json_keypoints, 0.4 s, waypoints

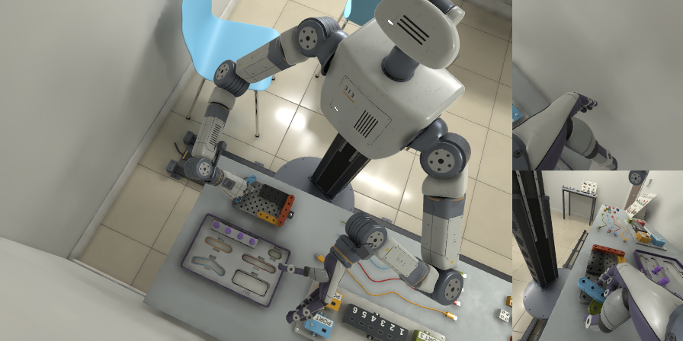R 378 -147 31, -41 -5 -91, -25 97 6, 40, tips 15 8 124, 15 84 125, 6 43 74, -10 40 66, -21 39 59. L 568 214 441, 83 -53 -19, -45 -82 35, 96, tips 15 12 123, 21 -106 124, 4 -106 125, -13 -107 122, -28 -104 102. Base. Camera 695 161 1312, -28 -23 -93, -76 65 7
{"right": {"points": [427.4, -141.0, 140.5, 385.5, -175.9, 29.5, 370.4, -117.7, 33.2], "thumb": [14.6, 8.5, 123.9], "index": [15.1, 84.4, 125.4], "middle": [6.4, 43.0, 74.1], "ring": [-9.5, 40.2, 66.3], "little": [-21.2, 38.6, 59.3]}, "left": {"points": [468.9, 277.5, 463.8, 541.8, 166.0, 460.9, 593.9, 261.5, 420.6], "thumb": [15.1, 12.0, 123.1], "index": [21.1, -105.6, 124.2], "middle": [4.0, -106.2, 125.3], "ring": [-12.6, -106.9, 121.5], "little": [-28.1, -104.4, 102.2]}, "base": [0.0, 0.0, 0.000]}

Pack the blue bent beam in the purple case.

{"right": {"points": [427.4, -132.7, 136.7, 386.8, -168.0, 25.3, 371.3, -110.2, 28.8], "thumb": [14.7, 8.6, 124.0], "index": [15.2, 84.6, 125.4], "middle": [6.3, 43.0, 74.2], "ring": [-9.5, 40.2, 66.4], "little": [-20.7, 38.8, 58.7]}, "left": {"points": [468.8, 277.6, 463.8, 541.7, 166.0, 461.0, 593.9, 261.5, 420.7]}, "base": [-0.1, 0.5, 0.000]}
